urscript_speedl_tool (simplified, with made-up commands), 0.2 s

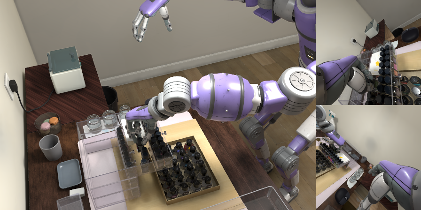R -33 532 932, 0 100 0, -87 0 -49, 96, tips 15 -12 123, 21 106 124, 4 106 125, -13 107 122. L -79 686 598, -15 97 -21, 81 0 -58, 8, tips 15 -34 124, 24 -56 126, 7 -58 125, -10 -43 55. Camera 1525, -3 68 73, 100 4 0

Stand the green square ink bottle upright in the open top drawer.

right: speedl(in_tool([0.000, 0.000, 0.000, 0.00, 0.00, 0.00]), a=5)
right: rq_move(0)
right: set_thumb([0.000, 0.000, 0.000])
right: set_index([0.000, 0.000, 0.000])
right: set_middle([0.000, 0.000, 0.000])
right: set_ring([0.000, 0.000, 0.000])
left: speedl(in_tool([0.004, 0.002, 0.017, 0.00, 0.00, 0.00]), a=5)
left: rq_move(255)
left: set_thumb([0.000, 0.000, 0.000])
left: set_index([0.000, 0.000, 0.000])
left: set_middle([0.000, 0.000, 0.000])
left: set_ring([0.000, 0.000, 0.000])
